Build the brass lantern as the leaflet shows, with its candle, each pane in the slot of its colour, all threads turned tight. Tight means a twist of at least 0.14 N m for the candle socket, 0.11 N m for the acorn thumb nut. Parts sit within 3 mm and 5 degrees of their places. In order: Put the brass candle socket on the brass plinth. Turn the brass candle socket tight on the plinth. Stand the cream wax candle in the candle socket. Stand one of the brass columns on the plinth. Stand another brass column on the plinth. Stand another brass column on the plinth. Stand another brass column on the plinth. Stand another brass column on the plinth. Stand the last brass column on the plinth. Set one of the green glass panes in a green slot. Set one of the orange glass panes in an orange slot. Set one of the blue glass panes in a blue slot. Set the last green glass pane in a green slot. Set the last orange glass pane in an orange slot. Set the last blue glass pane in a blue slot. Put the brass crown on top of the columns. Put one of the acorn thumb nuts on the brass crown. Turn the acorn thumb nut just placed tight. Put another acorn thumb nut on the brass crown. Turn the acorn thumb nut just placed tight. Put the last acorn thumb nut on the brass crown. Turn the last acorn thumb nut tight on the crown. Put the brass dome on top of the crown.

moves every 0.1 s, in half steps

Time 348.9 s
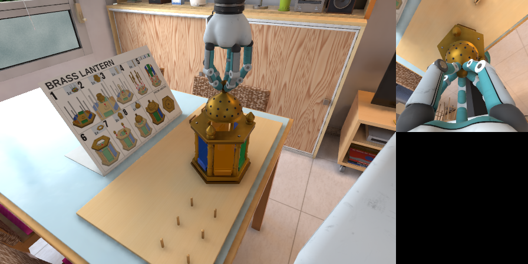C535 R516552375500600500579500439017t500484646i515495647m510514647r490514646l484495646e564432306

R502512501
R503520499
R503522499
R503520499
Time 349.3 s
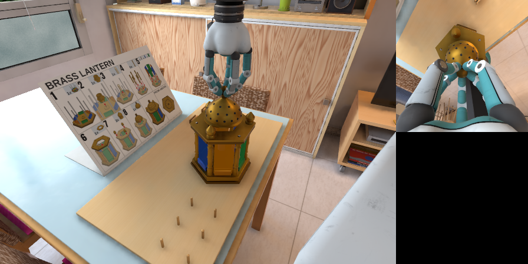C535 R516556376500600500579500439017t500484646i515495647m510514647r490514646l484495646e562433308

R503516499
R503512499
R503506499
hold
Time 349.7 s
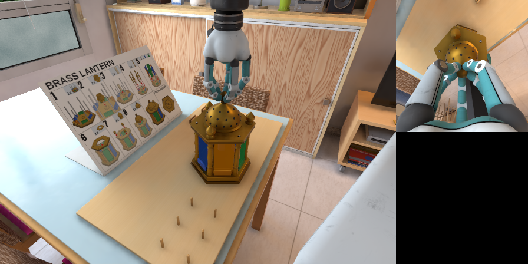C535 R516559376500600500579500439017t500484646i515495647m510514647r490514646l484495646e561434310

hold
hold
R503498499t500508496i489503494m494490494r507491494l510504495
Rt500501500i499500500m500499500r500499500l501500500
Rt500499500i501500500m500501500r500501500l499500500
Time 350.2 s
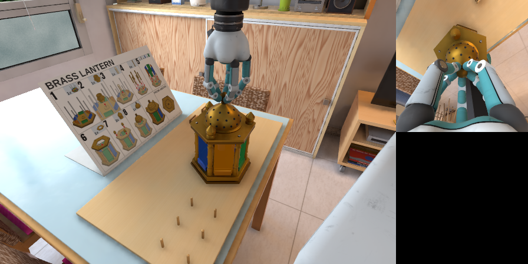C535 R516559376500600500579500439019t500483647i516495647m510514647r489514647l483494647e561434310

hold
Rt500499499i500500499m500500499r500500499l500500499
Ri501500499m501500499r500500499l499500499
Rt500495499i505498499m503504499r497503499l496498499
Rt500492500i509497499m506507499r495507499l491497500
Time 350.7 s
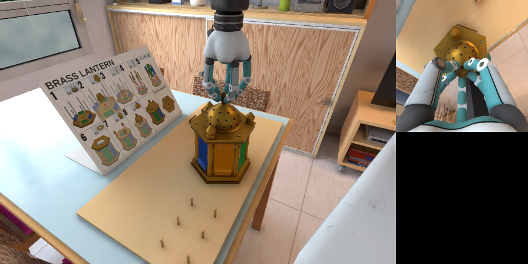C535 R516559376500600500579500439026t500479646i520494646m512517646r487517646l480493646e561434310

Rt500490500i510497500m506508500r493509500l489497500
Rt500492501r495507501l492498501
Rl496499501
Ri502499500
hold
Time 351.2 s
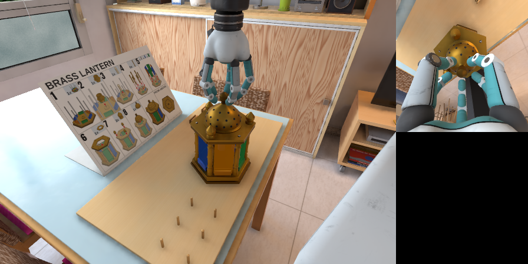C535 R516559376500600500579500439044t500469647i528491647m518524647r482525647l471491647e561434310

hold
R503490499t500498500i503499500m502503500r499502500l498499500
R503476499
R505456496
R509436487
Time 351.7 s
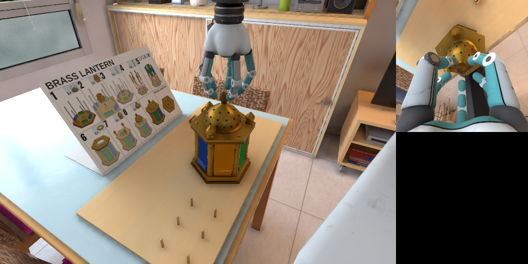C535 R516555375500600500579500439049t500468647i531490647m519527647r481526647l469490647e563433307

R518424476t500497500i502499500m501502500r498502500l498499500
R527426463t500494500i505498500m503504500r496505500l494498500
R534432455t500491500i508497500m505507500r495507500l491497500
R536440451t500490500i510497500m506508500r494508500l490497500
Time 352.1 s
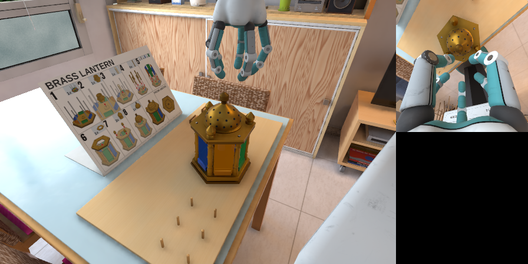C535 R520541370500600500579500439057t500463647i534489647m521529647r478529647l466489647e572430294

R531454455
R523468470m503504500
R513482484r499502500
hold
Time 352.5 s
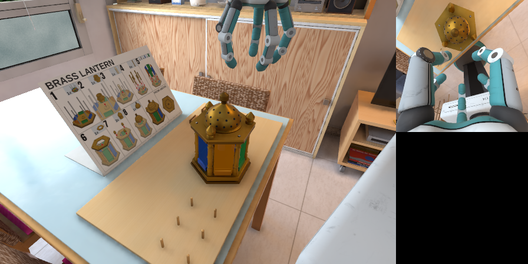C535 R526532361500600500579500439074t500455647i543486647m527537647r474536647l457486647e579429284

hold
hold
hold
R503498499
hold
